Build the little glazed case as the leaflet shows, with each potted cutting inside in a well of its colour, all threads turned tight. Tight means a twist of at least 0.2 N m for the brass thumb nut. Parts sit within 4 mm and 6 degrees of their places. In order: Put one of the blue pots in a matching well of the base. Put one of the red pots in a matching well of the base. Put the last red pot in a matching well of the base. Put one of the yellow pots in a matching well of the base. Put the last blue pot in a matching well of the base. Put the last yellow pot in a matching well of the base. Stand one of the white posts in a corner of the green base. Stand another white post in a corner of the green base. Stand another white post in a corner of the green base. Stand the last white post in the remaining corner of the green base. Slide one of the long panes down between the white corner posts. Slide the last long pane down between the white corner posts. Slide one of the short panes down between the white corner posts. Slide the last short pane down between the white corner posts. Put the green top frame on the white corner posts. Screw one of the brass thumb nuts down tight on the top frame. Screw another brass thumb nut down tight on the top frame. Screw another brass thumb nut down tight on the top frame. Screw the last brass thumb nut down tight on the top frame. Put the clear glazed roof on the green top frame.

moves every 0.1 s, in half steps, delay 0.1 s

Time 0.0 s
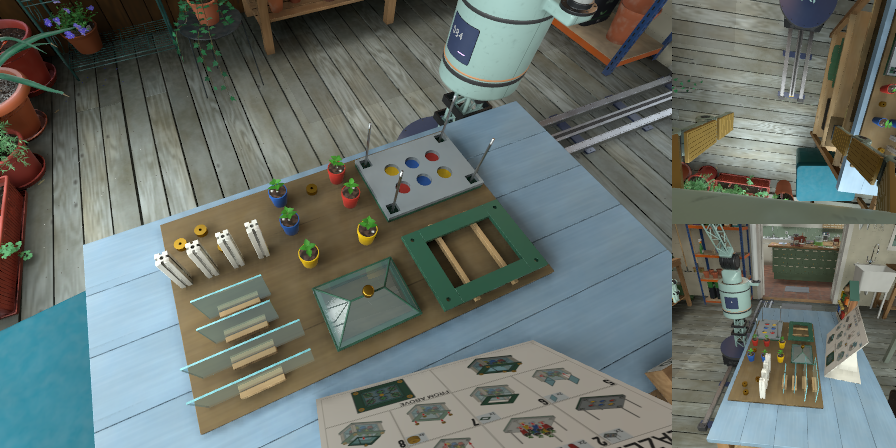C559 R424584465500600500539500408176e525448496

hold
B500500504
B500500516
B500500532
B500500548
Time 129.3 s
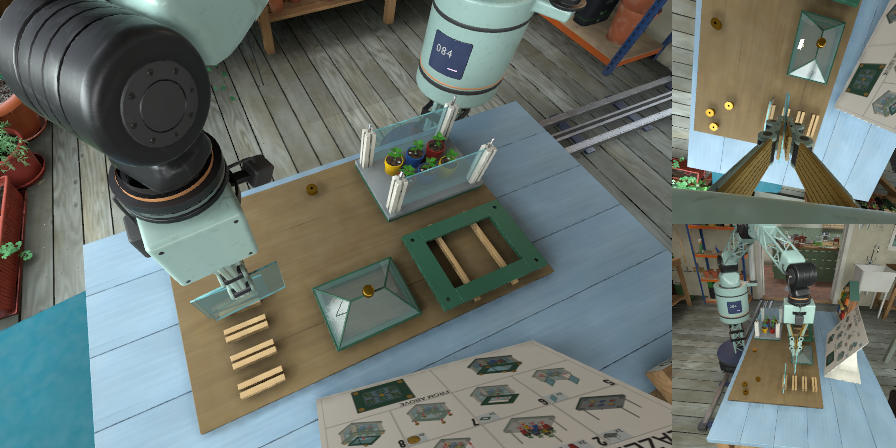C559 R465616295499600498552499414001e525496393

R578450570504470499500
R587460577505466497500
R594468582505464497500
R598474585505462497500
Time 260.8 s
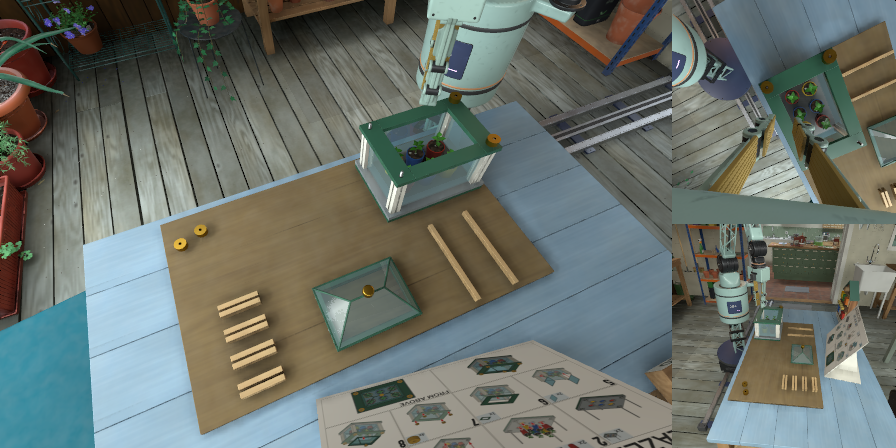C559 R538617394502600501490501400036e563433447

R377512445499456504500
R377512447499456506500
R377514447499456506500
R377512445497454506500
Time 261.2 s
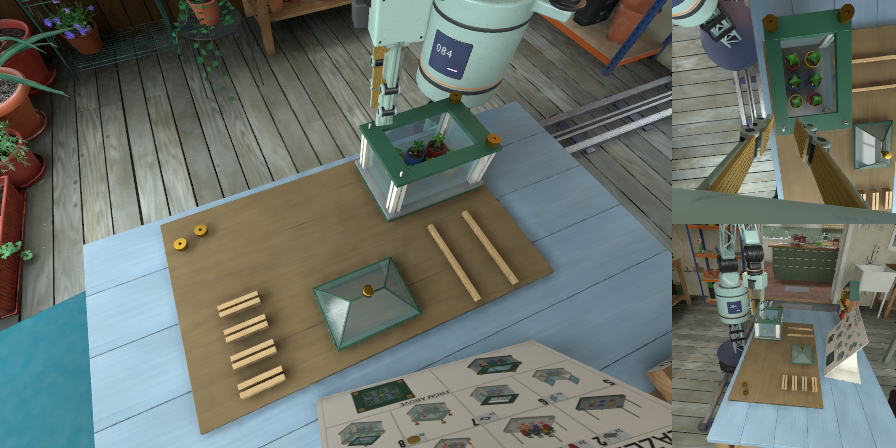C559 R513619383502600501523501403042e549441439

R377514445497454506500
R377512447497454506500
R377512447497454504500
R377514445497454504500
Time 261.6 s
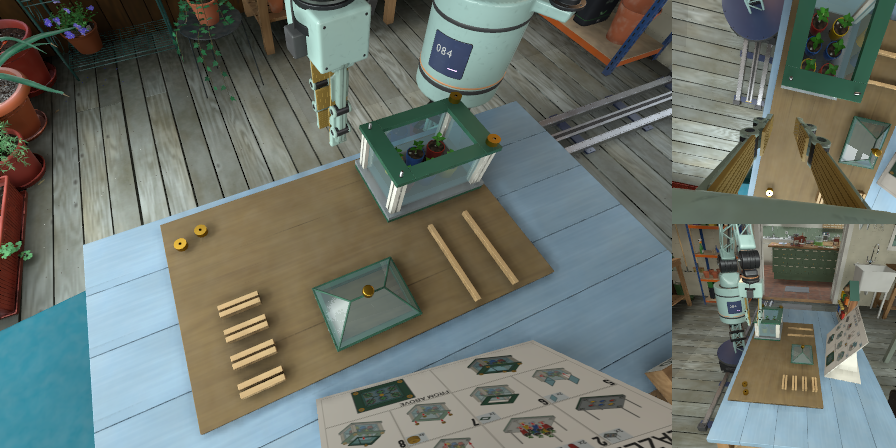C559 R488621371502600501553500416042e534452432

R377514445497454506500
R377514445497454506500
R375512447497456506500
R377516445497456506500
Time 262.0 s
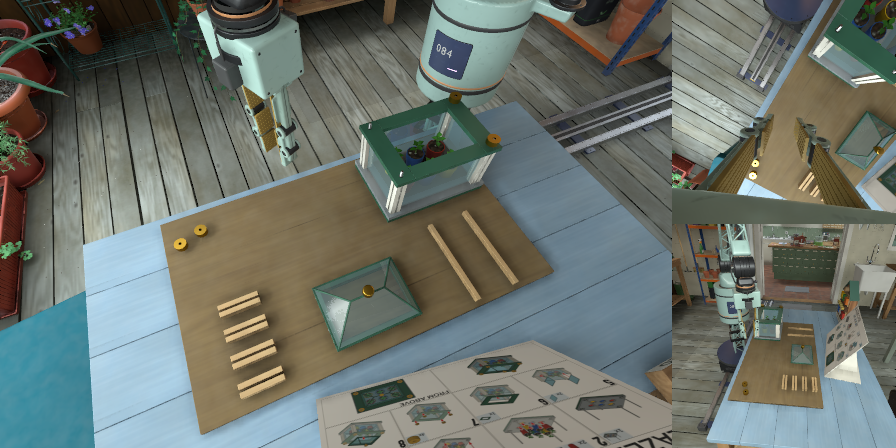C559 R462623360502600502578499438042e520465425

R377516445497454506500
R379522446497454506500
R381534446497456504500
R394552452497462504500
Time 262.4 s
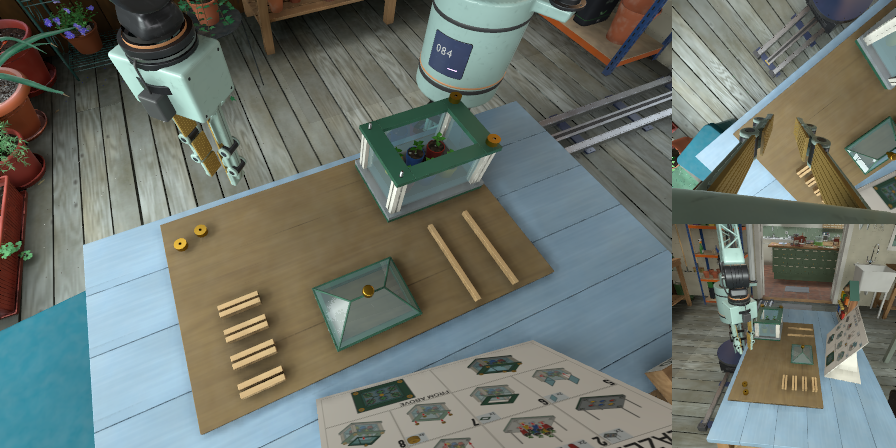C559 R437626349502600502594499466042e505485418

R415576462495470505500
R443586474495478507500
R470582487
R489568494497496506500
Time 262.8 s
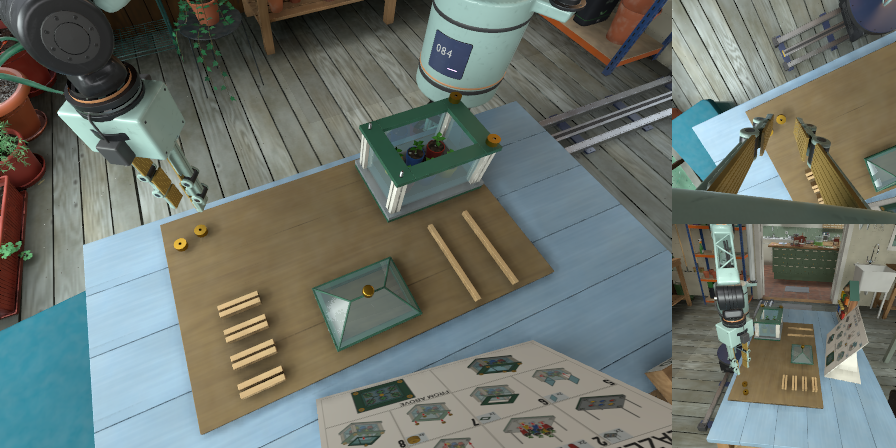C559 R421641342502600502599498486042e495503413

R498554498
R500538500
R500518500
R500504500
